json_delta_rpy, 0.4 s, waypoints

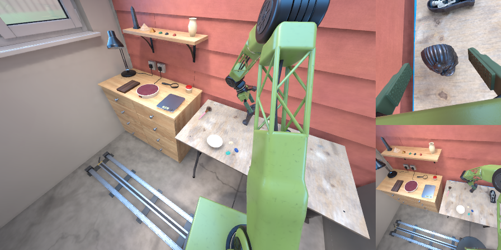R 839 37 930, -1 -68 -73, -100 8 -5, 104. Base. Camera 15 222 1488, 64 23 -73, 34 -94 0

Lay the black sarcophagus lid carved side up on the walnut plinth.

{"arm": {"position": {"x": -0.1, "y": 3.5, "z": -15.0}, "rotation": {"roll": -23.3, "pitch": 4.7, "yaw": 0.0}}, "base": {"forward": 0.0, "left": -0.1, "turn_left": 0.0}}
